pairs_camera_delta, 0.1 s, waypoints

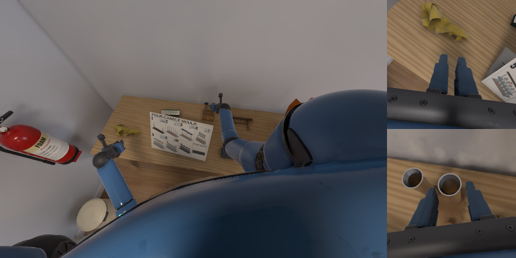R 169 -187 1057, -15 -25 96, 98 -19 10, 46. L -449 85 786, -21 -24 95, 96 -26 15, 16. Base. Camera 1739, 0 -49 -87

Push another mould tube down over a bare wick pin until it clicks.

R: position x=-2 y=+4 z=+19 rotation rx=+0.1 ry=+0.0 rz=-0.3 | L: position x=-1 y=+0 z=+0 rotation rx=+0.1 ry=+0.3 rz=+0.0 | base forward=+0 left=+0 turn_left=+0.0
